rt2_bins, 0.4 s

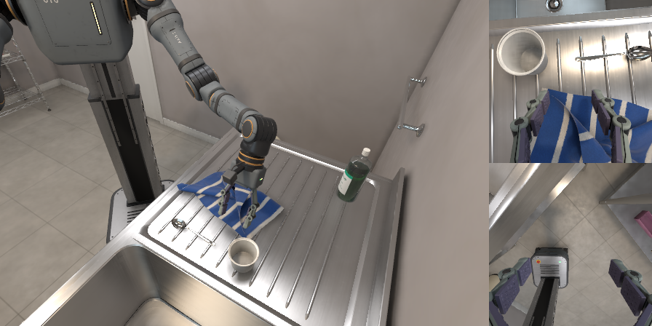R 641 -216 166, 0 0 -100, 0 -100 0, 106. L 662 344 51, 31 -31 -90, -74 -67 -2, 63. Camera 1059 226 601, -71 24 -67, 28 96 5

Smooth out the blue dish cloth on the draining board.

0 128 128 128 128 128 128 0 132 137 137 124 120 184 151
